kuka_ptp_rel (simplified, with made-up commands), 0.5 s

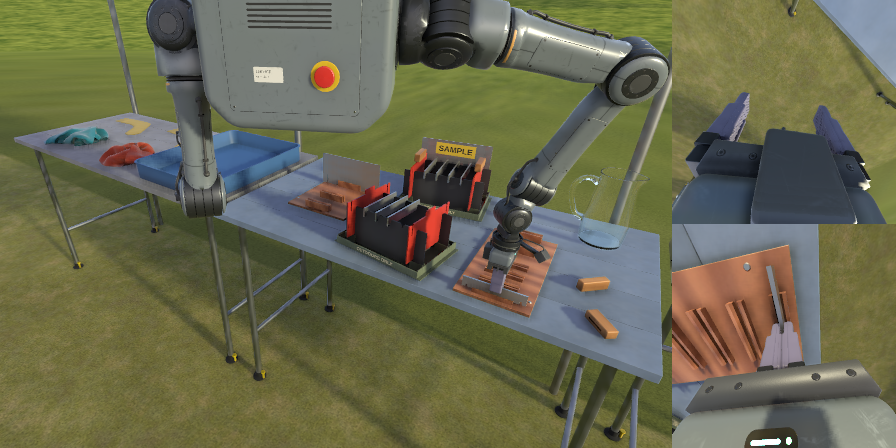R joints 50 81 -124 108 -18 -24 36, 152 -455 937, 0 -1 -100, -91 41 -1, 4. L joints -10 -3 27 113 10 -103 -37, 321 419 1043, 0 0 -100, 0 -100 0, 94. Torso joints 700. Base. Camera -778 -194 1592, 87 15 -48, 17 -98 0

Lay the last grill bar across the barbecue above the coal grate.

R: PTP_REL {A1 5.76, A2 16.38, A3 8.44, A4 15.59, A5 -16.08, A6 -1.00, A7 -0.83}
R: GRIP(0.0)
L: PTP_REL {A1 0.05, A2 0.04, A3 0.03, A4 -0.02, A5 0.00, A6 -0.03, A7 -0.02}
